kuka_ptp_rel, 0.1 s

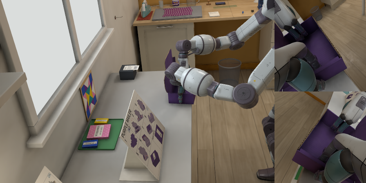R joints 44 30 -37 95 62 -84 -46, 635 -122 856, -1 -17 -99, 14 98 -17, 5, tips 22 43 154, 30 68 154, 6 69 153. L joints 51 27 -43 85 68 -87 -62, 665 105 849, 3 18 -98, 13 98 18, 6, tips 20 -44 152, 30 -70 152, 6 -70 152. Torso joints 548. Base. Camera 580 1923 1941, 17 -86 -48, -98 -13 -11

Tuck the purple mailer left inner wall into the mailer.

R: PTP_REL {A1 1.54, A2 -0.65, A3 -0.19, A4 -2.76, A5 0.75, A6 -0.33, A7 -2.17}
R: GRIP(0.0)
L: PTP_REL {A1 0.96, A2 -1.07, A3 -0.05, A4 -2.15, A5 -0.30, A6 0.31, A7 -0.06}
L: GRIP(0.0)
SET_base({forward 0.3, left -0.1, turn_left 0.00})
